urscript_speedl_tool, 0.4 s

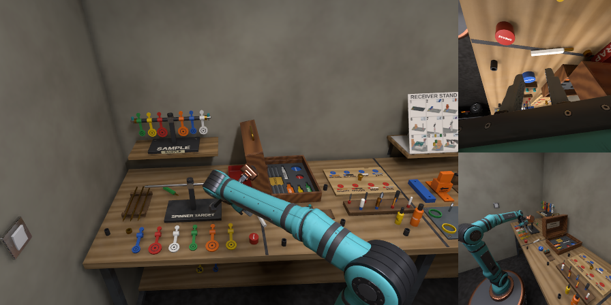R 39 799 871, 47 83 30, -51 -3 86, 34. Base. Camera 939, -2 52 86, 100 4 0

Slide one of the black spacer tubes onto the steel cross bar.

speedl(in_tool([-0.019, -0.181, 0.139, -0.05, -0.48, -0.09]), a=5)
rq_move(176)
set_base([0.000, 0.000, 0.000])
